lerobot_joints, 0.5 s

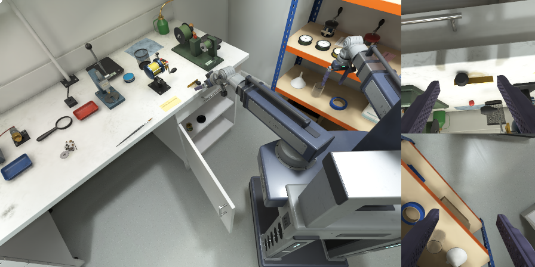R joints 0 50 50 0 -90 0, 551 -171 865, 0 0 -100, 0 100 0, 80. L joints 35 6 11 -9 -44 13, 515 533 941, 53 51 -68, -70 72 0, 80. Torso joints 614. Camera -368 459 1736, 57 8 -81, 2 -100 -9
{"right_j1.pos": 0.1, "right_j2.pos": 50.4, "right_j3.pos": 50.4, "right_j4.pos": 0.0, "right_j5.pos": -90.0, "right_j6.pos": -0.1, "right_grip.pos": 100, "left_j1.pos": 35.4, "left_j2.pos": 6.2, "left_j3.pos": 10.8, "left_j4.pos": -9.3, "left_j5.pos": -43.6, "left_j6.pos": 12.5, "left_grip.pos": 99, "t1.pos": 613.9}

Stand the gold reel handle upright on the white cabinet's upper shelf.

{"right_j1.pos": 0.1, "right_j2.pos": 50.4, "right_j3.pos": 50.5, "right_j4.pos": 0.0, "right_j5.pos": -90.0, "right_j6.pos": -0.1, "right_grip.pos": 100, "left_j1.pos": 34.2, "left_j2.pos": 20.0, "left_j3.pos": 24.6, "left_j4.pos": -10.7, "left_j5.pos": -47.2, "left_j6.pos": 15.3, "left_grip.pos": 92, "t1.pos": 613.9}
